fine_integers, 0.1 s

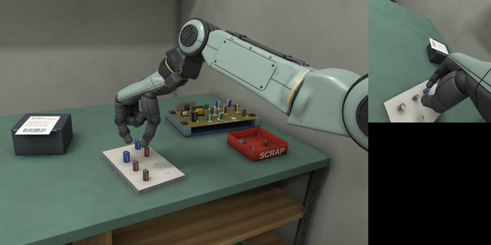R 482 214 873, 3 2 -100, 70 72 4, 8, tips 19 37 148, 21 76 150, 8 52 89, -13 48 79. Camera -141 365 1177, 85 -36 -38, -37 -93 5
48229,21396,87314,11717,28941,495,812,1935,3703,14815,2103,7615,14989,796,5234,8934,-1326,4819,7945

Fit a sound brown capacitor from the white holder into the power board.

48158,21730,87235,11604,29021,623,790,1947,3679,14819,2095,7608,14985,833,5264,8885,-1326,4797,7889
